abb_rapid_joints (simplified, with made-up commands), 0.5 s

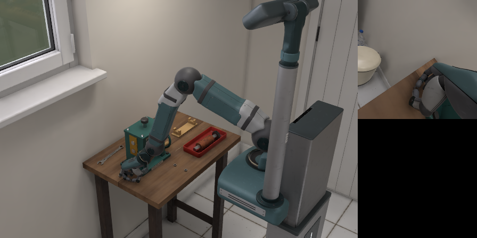R joints -15 57 105 -20 -4, 598 158 -4, 1 -4 -100, 95 31 0, 2, tips 18 34 106, 19 57 108, 6 43 68. Torso joints 658. Base. Camera -555 1240 1266, 54 -66 -52, -77 -64 0
MoveAbsJ [-15.1,57.5,105.2,-19.7,-4.1], v10, fine, tool0;
g_MoveTo 1.8;
Set_thumb [17.8,33.6,106.3];
Set_index [18.8,57.4,107.7];
Set_middle [6.2,43.3,67.9];
Set_torso [657.6];
Set_base [0.0,0.0,0.0];

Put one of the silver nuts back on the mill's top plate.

MoveAbsJ [-15.0,48.4,109.2,-14.6,-3.3], v150, fine, tool0;
g_MoveTo 0.0;
Set_thumb [17.7,35.8,104.4];
Set_index [18.9,53.4,105.0];
Set_middle [6.2,43.3,64.0];
